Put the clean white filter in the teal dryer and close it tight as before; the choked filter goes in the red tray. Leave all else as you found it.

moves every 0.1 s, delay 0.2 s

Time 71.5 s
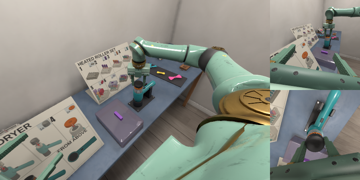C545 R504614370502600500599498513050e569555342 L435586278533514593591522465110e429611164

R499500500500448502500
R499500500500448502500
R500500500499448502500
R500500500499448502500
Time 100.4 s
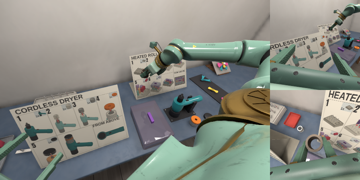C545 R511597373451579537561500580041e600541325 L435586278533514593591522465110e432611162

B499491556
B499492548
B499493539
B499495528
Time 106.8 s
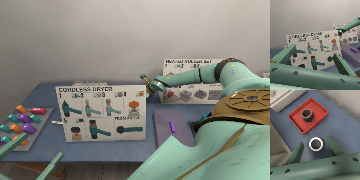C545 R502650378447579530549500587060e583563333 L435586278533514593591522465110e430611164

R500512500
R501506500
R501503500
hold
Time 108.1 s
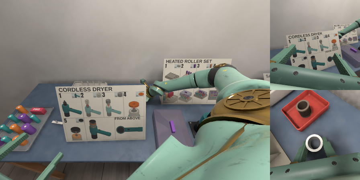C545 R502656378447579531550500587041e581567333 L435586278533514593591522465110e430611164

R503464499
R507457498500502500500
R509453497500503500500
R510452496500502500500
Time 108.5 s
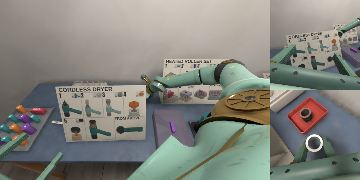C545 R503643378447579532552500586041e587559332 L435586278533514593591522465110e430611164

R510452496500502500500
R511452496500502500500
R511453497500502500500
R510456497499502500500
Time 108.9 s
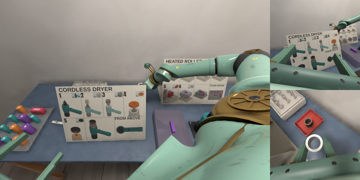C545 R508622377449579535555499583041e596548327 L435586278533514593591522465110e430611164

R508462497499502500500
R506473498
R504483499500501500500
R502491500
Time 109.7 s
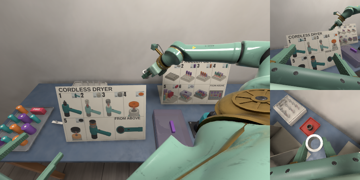C545 R513601376451579536559499581041e602541322 L435586278533514593591522465110e430611164

B500502490
B501504479
B501505468
B502507458
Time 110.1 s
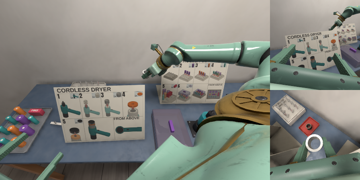C545 R513601376451579536559499581041e602541322 L435586278533514593591522465110e430611164

B502508449
B502509441
B503511434
B503512429
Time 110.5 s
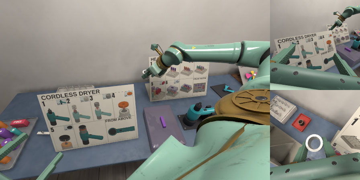C545 R513601376451579536559499581041e602541322 L435586278533514593591522465110e430611164

B503512426
B504512424
B504513423
B503512424
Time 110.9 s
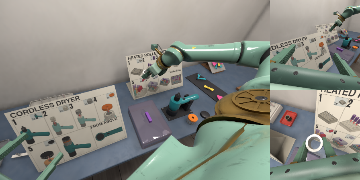C545 R513601376451579536559499581041e602541322 L435586278533514593591522465110e430611164

B503511428
B503511433
B502510440
B502509447
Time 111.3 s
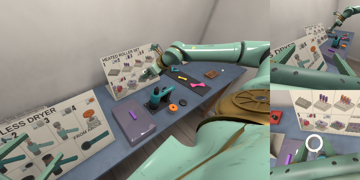C545 R513601376450579536559499581041e602541322 L435586278533514593591522465110e429611164

B502507456
B501505465
B501504476
B501502488
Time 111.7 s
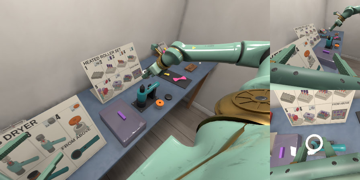C545 R513601376451579536559499581041e602541322 L435586278533514593591522465110e430611164

hold
hold
hold
R494501496500502500500
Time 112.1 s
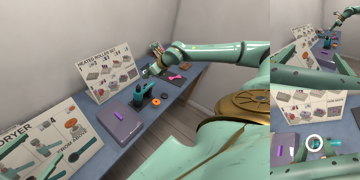C545 R513601376451579536559499581041e602541322 L435586278533514593591522465110e430611164

R487503492500503500500
R479508488500506500500
R474513485500508500500
R481514489500507500500
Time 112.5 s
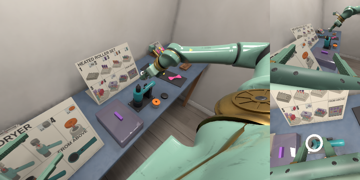C545 R507603373453579539563500578041e599544325 L435586278533514593591522465110e430611164

R492513495500505500500
R498508498
R500502500
hold
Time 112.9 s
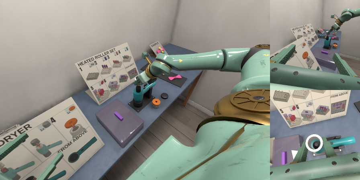C545 R502608370456579542569499573041e595548329 L435586278533514593591522465110e430611164

hold
R500500500
R501502500
R501504500
R500505500
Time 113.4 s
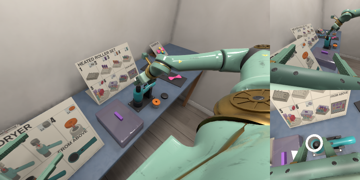C545 R502609370456579542568499573041e595548329 L435586278533514593591522465110e430611164

R500506499
R500505499
R500505500
R500505500
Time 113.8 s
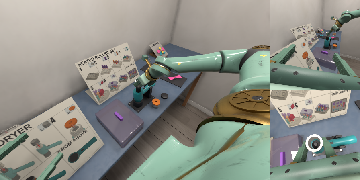C545 R502611370456579542568499573041e595549329 L435586278533514593591522465110e430611164

R500505500
R501505500
R501505500
R500505500
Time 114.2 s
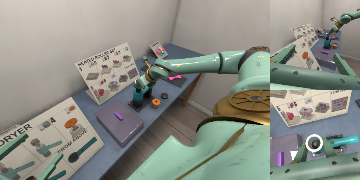C545 R502614370456579542568500573041e594550329 L435586278533514593591522465110e430611164

R500505500
R500504500
R500504499
R500505499
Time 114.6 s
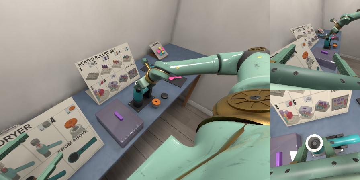C545 R502616370456579542568499573041e594551329 L435586278533514593591522465110e430611164

R500506500
R500505500
R500505500
R500505500
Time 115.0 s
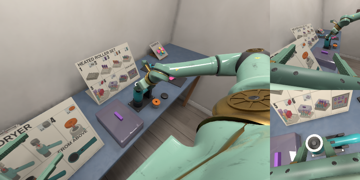C545 R502619370456579542568499573041e593552329 L435586278533514593591522465110e430611164

R501505500
R501505500
R500505500
R500505500
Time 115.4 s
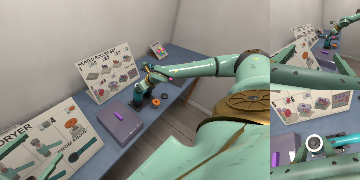C545 R502621370456579542568500573041e593553330 L435586278533514593591522465110e430611164

R500505500
R500505500
R501505500
hold
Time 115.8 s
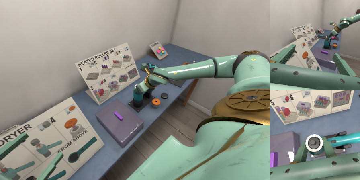C545 R502623370456579542568499573041e592554330 L435586278533514593591522465110e430611164

hold
R501500500
hold
R500500500
hold
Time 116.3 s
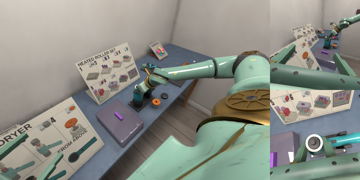C545 R502623370455579542568500573041e592554330 L435586278533514593591522465110e430611164

hold
hold
R501500500500501500518
hold
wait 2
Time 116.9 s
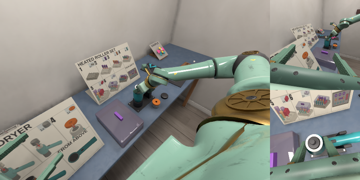C545 R503623370456579543569500572059e592554330 L435586278533514593591522465110e430611164

R500496499
R500490499
R506487499500498499506
R516488497499496499500
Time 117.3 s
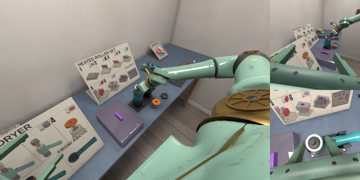C545 R503622370456579543569499572059e593553329 L435586278533514593591522465110e430611164

R527501495498495498504
R535520495498495498500
R538532495498496498504
R539535495498496498500
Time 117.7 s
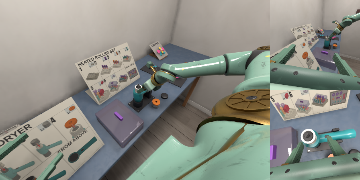C545 R514623368455581538564499577069e599547325 L435586278533514593591522465110e430611164

R538535495499496498504
R535533495499496498500
R526528496499497498500
R513521498
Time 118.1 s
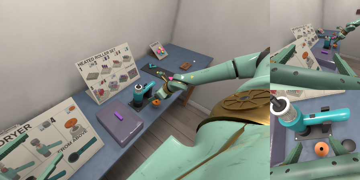C545 R530638366455583533559499581077e602545322 L435586278533514593591522465110e430611164

R504513499499499499500
hold
R500500500500500500500
hold
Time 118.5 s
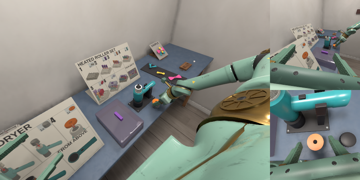C545 R534645365456584531557500582077e602547322 L435586278533514593591522465110e430611164

hold
R498505501
R496511502500500500492
R495518503
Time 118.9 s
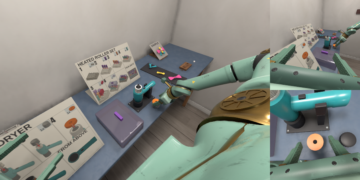C545 R533646366456584532558500582077e601548323 L435586278533514593591522465110e430611164

R495523503500500500497
R497520502
R499512501
R500506501
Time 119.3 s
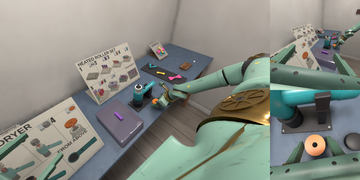C545 R531655367456584531557500582066e598554325 L435586278533514593591522465110e430611163

hold
hold
hold
R500500500500500500460
R500500500500500500460
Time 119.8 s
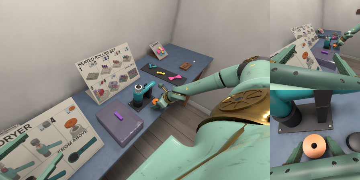C545 R531656367456584531557500582066e597556325 L435586278533514593591522465110e430611164

R500500500500500500460
R501500500500500500490
R500496500500500500490
R500490500500501500490
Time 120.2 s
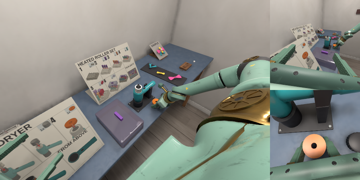C545 R531656367456584531557500582051e597556325 L435586278533514593591522465110e430611164

R500480499
R499467499500501500500
R498456499500502500500
R496451499500502500500
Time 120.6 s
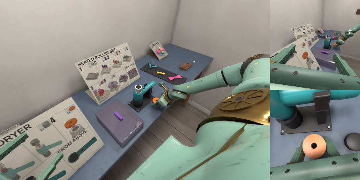C545 R531650367456584532558500581051e600550324 L435586278533514593591522465110e430611164

R492450500500502500500
R487450501500503500500
R481453501500503500500
R474457502500503500500
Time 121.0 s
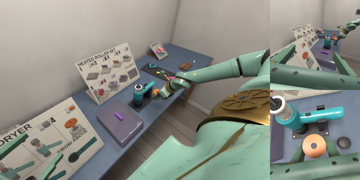C545 R529628367458584534562499579051e605540320 L435586278533514593591522465110e430611164

R467462503500503501500
R460469503499503501500
R458478504500503500500
R459488505500503500500e472523524
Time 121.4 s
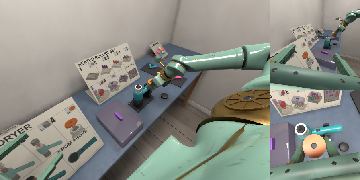C545 R516610368459584536565499576051e601543323 L435586278533514593591522465110e430611164

R468499503500503500500
R483508501
R496509500
R500504500
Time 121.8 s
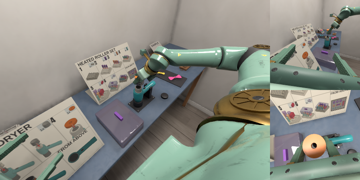C545 R501607370461584537568499573051e591551331 L435586278533514593591522465110e430611163

hold
hold
hold
R501501500
